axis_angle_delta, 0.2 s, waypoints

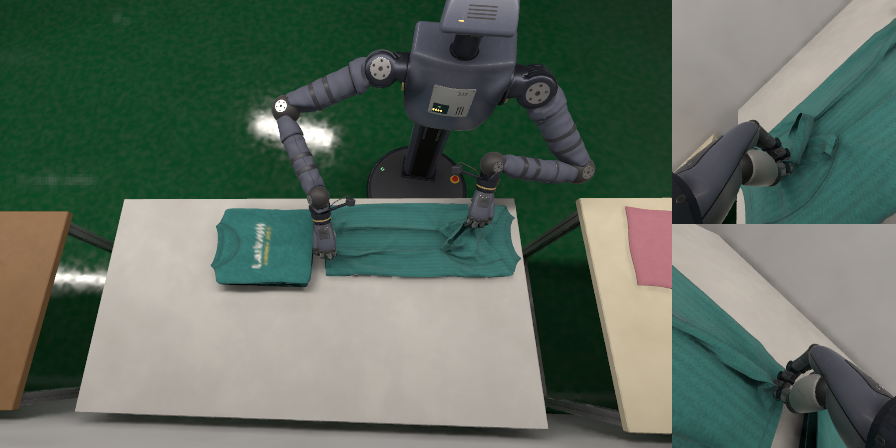R 583 -304 839, 19 6 -98, 93 31 20, 0, tips 17 41 124, 23 54 126, 8 51 126, -13 47 121, -27 48 109. L 402 143 873, 15 0 -99, -99 0 -15, 0, tips 15 -43 124, 21 -52 126, 6 -49 126, -12 -47 122, -28 -49 109. Base. Camera 909 -145 2107, -32 -12 -94, -19 98 -6

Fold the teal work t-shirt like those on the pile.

right position: -0.3 0.0 -0.5; rotation: 0.35 -0.73 -0.59 2.5; thumb: 0.4 3.8 -2.2; index: -0.4 -2.3 -1.1; middle: -0.3 -1.4 -0.8; ring: 0.0 0.1 0.0; little: 0.0 0.0 0.0
left position: -1.1 0.0 -1.6; thumb: 0.6 -3.8 -2.2; index: -0.2 2.2 -1.1; middle: -0.2 1.2 -0.7; ring: 0.0 0.0 0.0; little: 0.0 -0.1 0.0
